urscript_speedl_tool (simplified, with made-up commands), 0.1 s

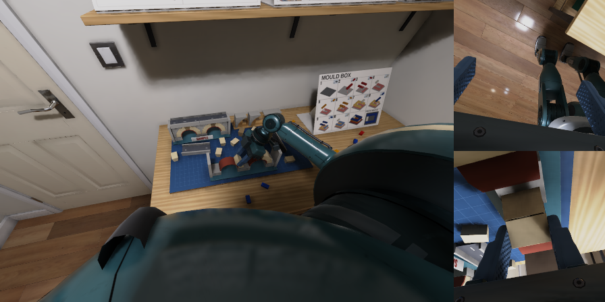R 51 507 379, -52 85 -10, 19 0 -98, 39. L -390 216 31, 0 100 0, 90 0 44, 110. Base. Head -26 50. Camera 1409, 0 77 64, 100 0 0

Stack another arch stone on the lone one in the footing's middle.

right: speedl(in_tool([0.000, 0.000, 0.000, 0.00, 0.00, 0.00]), a=5)
right: rq_move(133)
left: speedl(in_tool([0.000, 0.000, 0.000, 0.00, 0.00, 0.00]), a=5)
left: rq_move(0)
set_base([0.000, 0.000, 0.00])
set_head([0.00, 0.00])
